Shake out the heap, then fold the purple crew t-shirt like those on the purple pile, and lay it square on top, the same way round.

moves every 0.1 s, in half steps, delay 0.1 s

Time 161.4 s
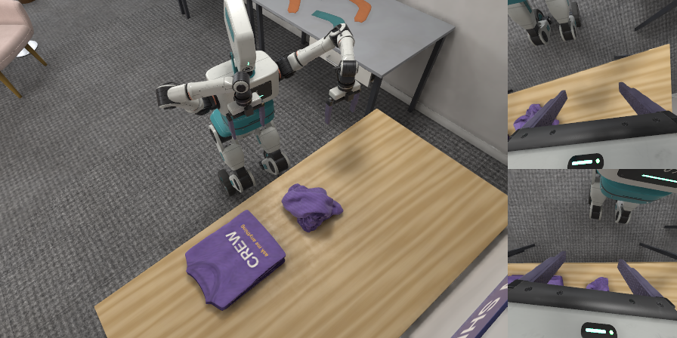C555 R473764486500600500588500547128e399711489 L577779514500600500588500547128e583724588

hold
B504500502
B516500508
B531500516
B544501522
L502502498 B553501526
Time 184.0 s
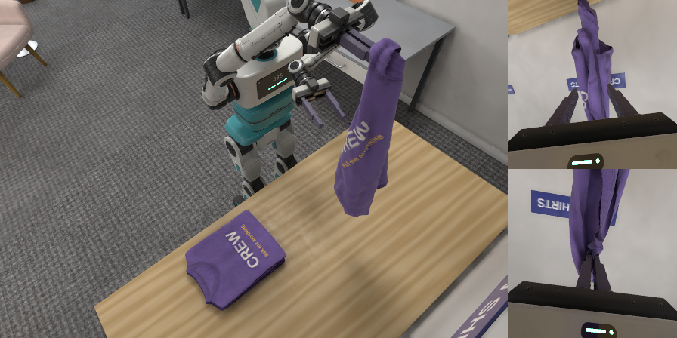C555 R564618398560509421580500560006e462656453 L549701432541507409591500541066e579667525

L494496468498468500495
L496496469498468498500
L495498473498470498500
L497498483498482498500e468526463
L501498494498494500500e509538473
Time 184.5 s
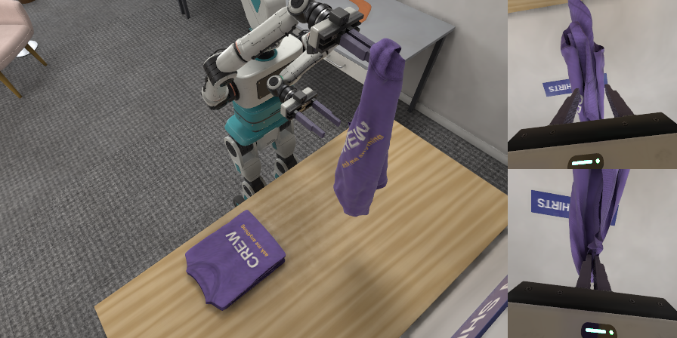C555 R564618398560509421580500560006e462656453 L547700424566505425575499566061e562671511

Le528542479
Le528544479
L500500492498494498495
L502498478499480496500
L501496476498478498490
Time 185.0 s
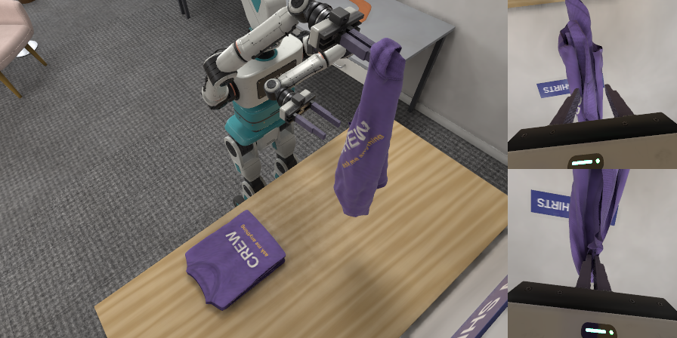C555 R564617398560509421580500561006e462656453 L548700423570504428572500570061e563679504

L498498487498488500500
hold
hold
hold
hold
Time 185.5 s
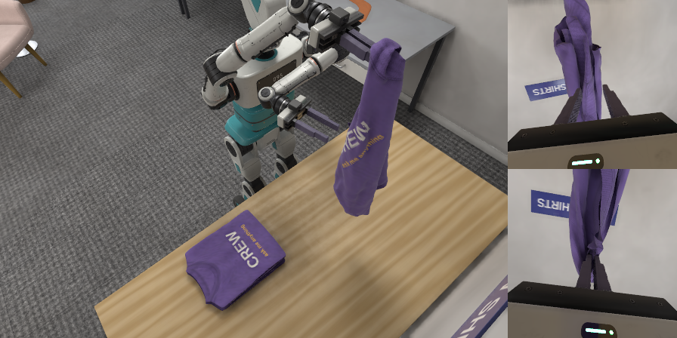C555 R564617398560509421580500561006e462656453 L548700420575503434566500575051e559680503

hold
hold
hold
hold
L500500500
hold
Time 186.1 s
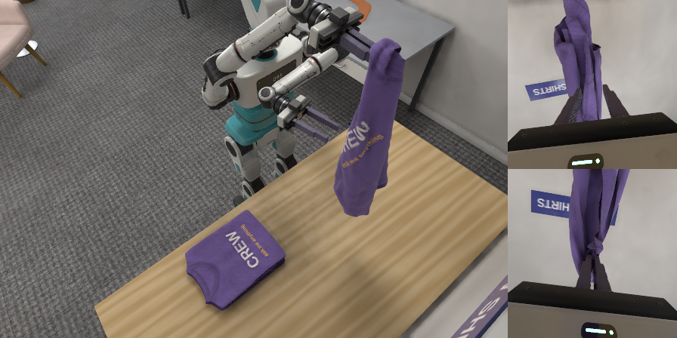C555 R564617398560509421580500561006e462656453 L547700420575503434566500575051e559680503

hold
hold
hold
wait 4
L510500490500500498497e497492506
L520498479e496482511
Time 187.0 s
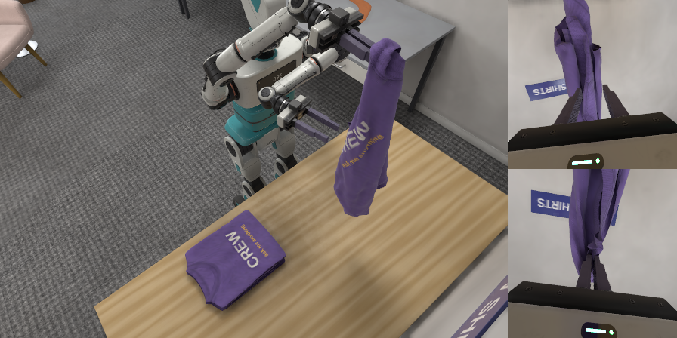C555 R564617398560509421580500561006e462656453 L548700420575503434566500575051e559680503

L530498469498502500500e500480512
L536498460498504500500e504484511
L541498455498506498500e511496506
L541498455
L533498464500504500500
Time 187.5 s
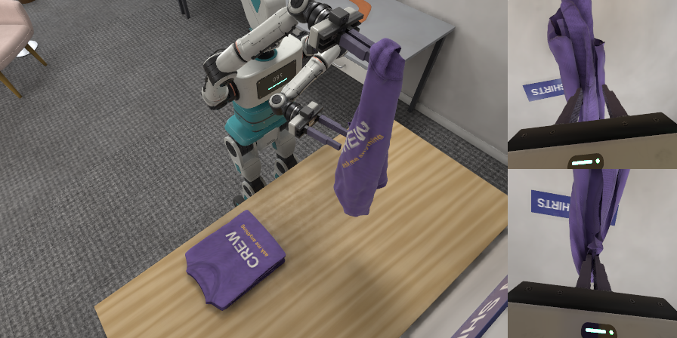C555 R564617398560509421580500561006e462656453 L558699409573500432568500573048e560677505

L523498476
L512500488
hold
hold
hold
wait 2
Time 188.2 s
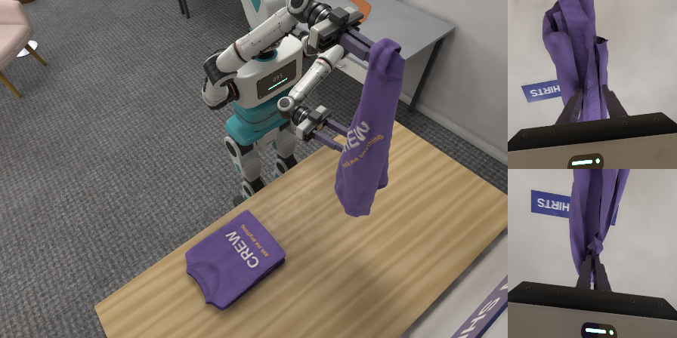C555 R564617398560509421580500561006e462656453 L561699405573500431569500573048e562678505

L498500502
hold
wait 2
L500500500498500500460
L500500500498500500460
L500500500500500500460
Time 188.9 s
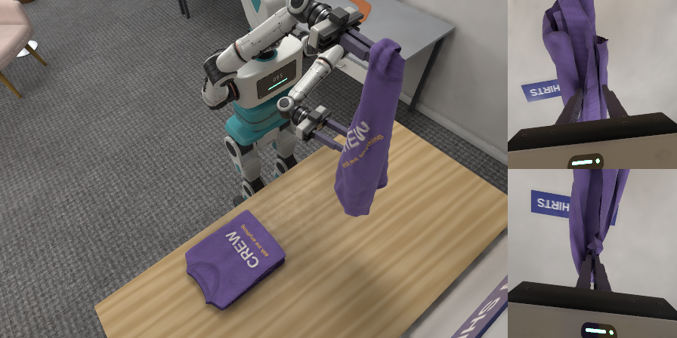C555 R564617398560509421580500561006e462656453 L561699405573500431569500573048e561678505

L500500500500500500460
L500498500500500500490
L500500500500500500495
hold
hold
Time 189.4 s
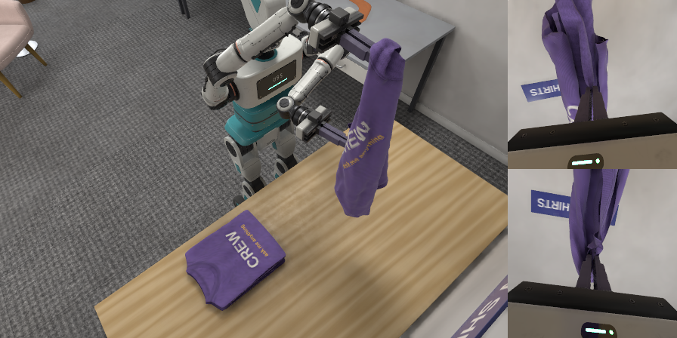C555 R564617398560509421580500561006e462656453 L561699405573500431569500573005e561678505

hold
hold
hold
hold
hold
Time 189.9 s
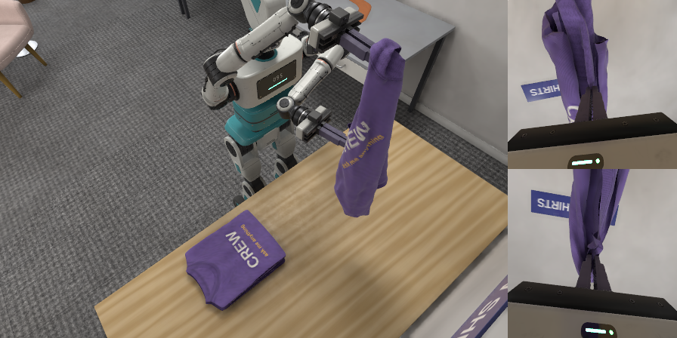C555 R564617398560509421580500561006e462656453 L561699405573500431569500573003e561678505

hold
hold
hold
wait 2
R500500498 L502492513504504503500
R499504496 L505484527509506506500
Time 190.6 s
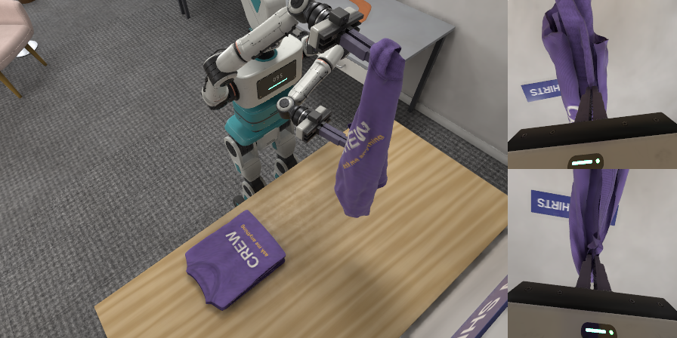C555 R564618397560509421580500561006e463656453 L561698406572501430570500572003e563677506

R499508494502500502500 L512476543512508510500
R498514489 L515470552516510513500
R498518489504500503500 L514466556517510516500
R496522489 L512464553517510516500
R496524491504500501500 L512462553518512514500
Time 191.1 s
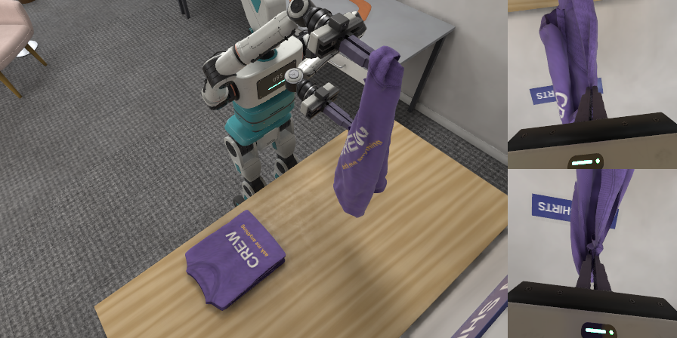C555 R563621395560512421580501561006e462657451 L564691418565517426575499566003e574670517

R494526491504500503500 L515460552517512516500
R493528493505500505500 L515458550515510517500
R493532493509500508500 L513456549513508519500
R491536492511500508500 L513456547513506519500
R491542494513500509500 L514454545511506518500
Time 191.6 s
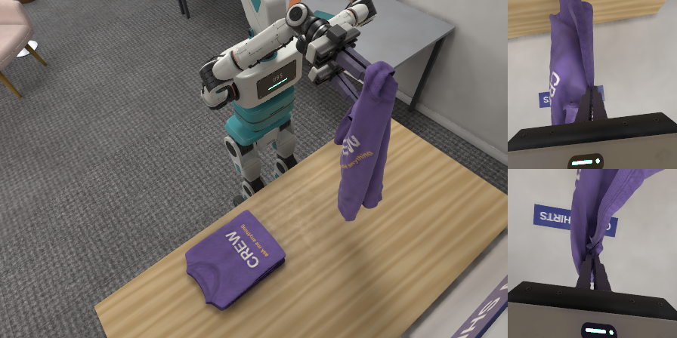C555 R562629393559519422580500561006e459658448 L568680432553538424581503558003e585665534

R493546495513500509500 L514452545511506518500
R491550494513500509500 L514450545510506520500
R491552494511500508500 L512448543510506520500
R489554494510500510500 L513448541511506518500
R489558496512500510500 L511446539511506518500
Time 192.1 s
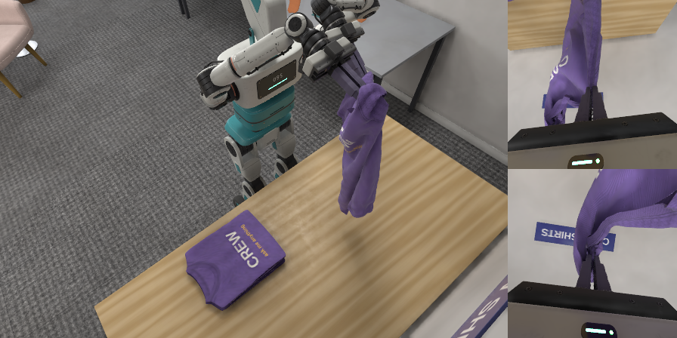C555 R559642391557532425580500561006e457661445 L571666444540554426583512554003e589664543

R491560496513500509500 L511446537509506518500
R493550497509500506500 L509456528508504514500
R493534497507500505500 L508468520506502509500
R496518499 L504482509
L500494502500500502500
